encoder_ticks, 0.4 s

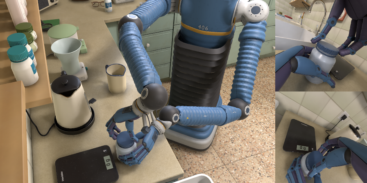R joints 108 3 -98 44 -112 106 -64, 994 -43 936, 4 1 -100, 18 -98 0, 69, tips 15 -1 143, 23 82 142, 6 83 142, -10 78 137. L joints 54 9 -35 85 6 -43 98, 989 -66 856, 51 -79 -34, -85 -51 -10, 80, tips 15 1 144, 23 -93 142, 6 -94 142, -11 -97 137. Torso joints 233. Camera 1517 280 1724, -66 -34 -67, -44 90 -2
3272,2079,929,2548,770,3259,1322,69,15,-1,143,23,82,142,6,83,142,-10,78,137,2661,2155,1647,3016,2121,1558,3166,80,15,1,144,23,-93,142,6,-94,142,-11,-97,137,233

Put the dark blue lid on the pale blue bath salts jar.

3272,2078,929,2548,770,3260,1321,82,15,-7,142,23,89,142,6,89,142,-10,90,137,2662,2155,1647,3017,2122,1556,3166,65,18,-41,145,21,-57,137,6,-73,138,-10,-90,137,233
